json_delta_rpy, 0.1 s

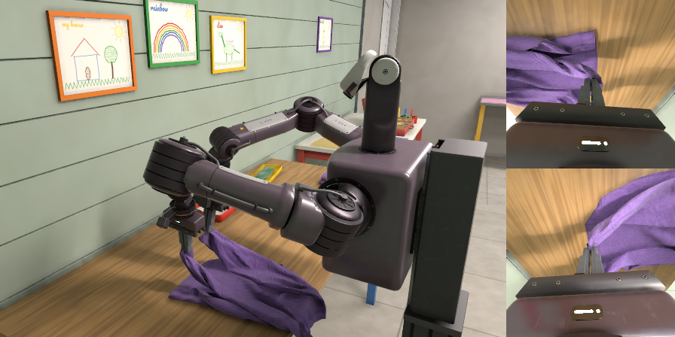R 558 -31 920, 9 15 -98, -100 -1 -9, 3. L 540 90 913, 10 -16 -98, 99 1 10, 3. Base. Camera -161 885 1486, 49 -81 -31, -86 -52 0

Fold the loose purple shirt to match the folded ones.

{"right": {"position": {"x": 2.1, "y": 0.7, "z": -9.9}, "rotation": {"roll": 0.2, "pitch": -0.3, "yaw": 0.1}, "grip": 0.00}, "left": {"position": {"x": 2.6, "y": -0.1, "z": -9.2}, "rotation": {"roll": 0.0, "pitch": -0.4, "yaw": -0.2}, "grip": 0.00}}
